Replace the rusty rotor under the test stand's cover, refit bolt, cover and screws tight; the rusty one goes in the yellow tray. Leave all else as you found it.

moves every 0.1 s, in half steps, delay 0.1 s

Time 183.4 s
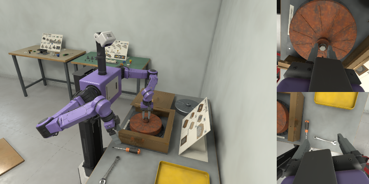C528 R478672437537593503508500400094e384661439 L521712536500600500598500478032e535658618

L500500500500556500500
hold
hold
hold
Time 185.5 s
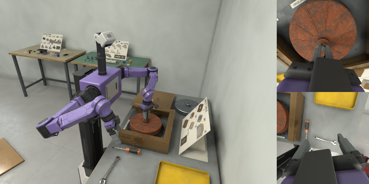C528 R478672437537593503508500400094e384661439 L521712536500600500562500579016e535646618

L497500500500346500500e495452494
L499500499500346500500
L499500499500346500500e492452491
L499500499500346500500
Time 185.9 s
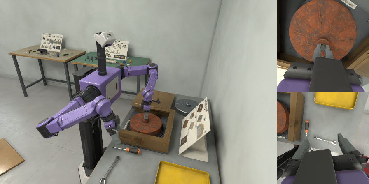C528 R478672437537593502508499400094e384661439 L521712536500600500483500599016e534638616

L499500499500346500500e489452491
L499500499500346500500
L499500499500346500500e485450487
L499500499500346500500
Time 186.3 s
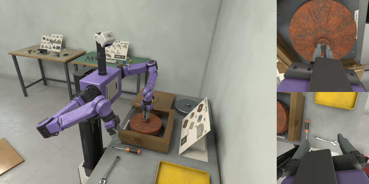C528 R478672437537593502508499400094e384661439 L521712536500600501421500562016e532632615

L499500499499346499500e479448484
L499500499500346500500
L499500499500346500500e474446478
L500500497500346500500
